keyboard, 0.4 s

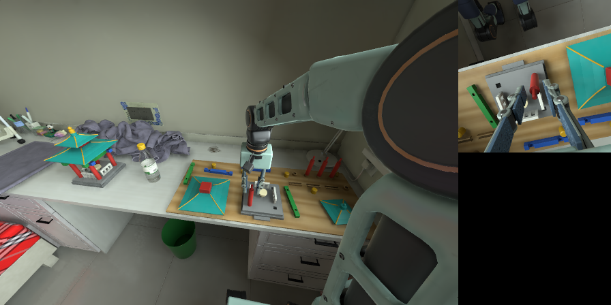R 85 449 384, 1 100 -1, -99 1 15, 35. Base. Camera 589, 0 59 80, 100 0 0

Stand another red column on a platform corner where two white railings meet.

> d14 r74 w8
